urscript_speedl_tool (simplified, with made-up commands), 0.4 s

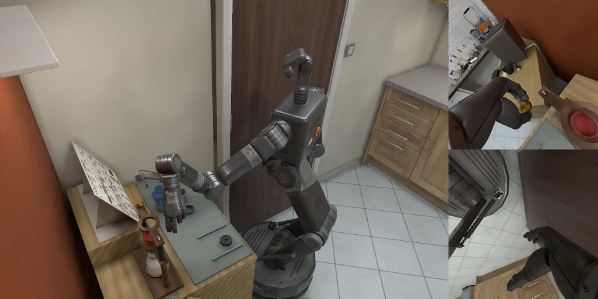R 362 1338 1554, 90 42 -8, -32 80 51, 96, tips 15 -12 123, 21 106 124, 4 106 125, -13 107 122, -28 104 102. L -184 917 789, 0 100 1, -20 -1 98, 22, tips 15 -27 124, 24 -64 125, 6 -64 125, -10 -42 56, -22 -42 51. Base. Camera 2055, 0 59 80, 100 0 0

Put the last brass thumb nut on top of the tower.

right: speedl(in_tool([0.000, 0.001, -0.001, 0.00, 0.00, 0.00]), a=5)
right: rq_move(0)
right: set_thumb([0.000, 0.000, 0.000])
right: set_index([0.000, 0.000, 0.000])
right: set_middle([0.000, 0.000, 0.000])
right: set_ring([0.000, 0.000, 0.000])
right: set_little([0.000, 0.000, 0.000])
left: speedl(in_tool([0.100, -0.029, -0.016, 0.01, 0.01, -0.40]), a=5)
left: rq_move(237)
left: set_thumb([0.000, 0.000, 0.000])
left: set_index([0.000, 0.000, 0.000])
left: set_middle([0.000, 0.000, 0.000])
left: set_ring([0.000, 0.000, 0.000])
left: set_little([0.000, 0.000, 0.000])
set_base([0.000, 0.000, 0.000])
